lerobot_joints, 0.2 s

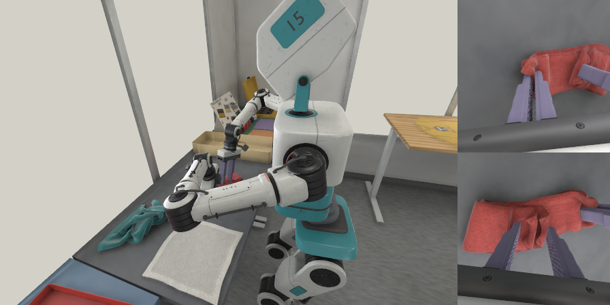R joints 96 50 -113 122 -99 57 -81, 397 -136 42, 11 24 -96, 41 87 27, 45. L joints 78 25 -94 103 84 -64 82, 405 -23 31, -2 -35 -94, 9 -93 35, 6. Torso joints 325. Base. Camera 89 689 676, 29 -83 -47, -95 -29 -6
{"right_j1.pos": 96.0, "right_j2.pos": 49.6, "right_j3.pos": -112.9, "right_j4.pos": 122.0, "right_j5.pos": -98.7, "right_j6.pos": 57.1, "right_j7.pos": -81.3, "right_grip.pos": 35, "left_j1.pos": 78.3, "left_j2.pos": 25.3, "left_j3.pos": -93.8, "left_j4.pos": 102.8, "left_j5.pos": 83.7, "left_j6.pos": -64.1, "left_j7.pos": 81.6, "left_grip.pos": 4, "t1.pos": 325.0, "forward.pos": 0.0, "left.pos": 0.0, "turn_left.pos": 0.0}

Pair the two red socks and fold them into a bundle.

{"right_j1.pos": 98.2, "right_j2.pos": 53.0, "right_j3.pos": -111.7, "right_j4.pos": 124.9, "right_j5.pos": -97.0, "right_j6.pos": 58.4, "right_j7.pos": -82.4, "right_grip.pos": 41, "left_j1.pos": 79.7, "left_j2.pos": 21.9, "left_j3.pos": -92.6, "left_j4.pos": 99.2, "left_j5.pos": 87.8, "left_j6.pos": -67.4, "left_j7.pos": 79.2, "left_grip.pos": 0, "t1.pos": 325.1, "forward.pos": 0.1, "left.pos": 0.0, "turn_left.pos": 0.0}
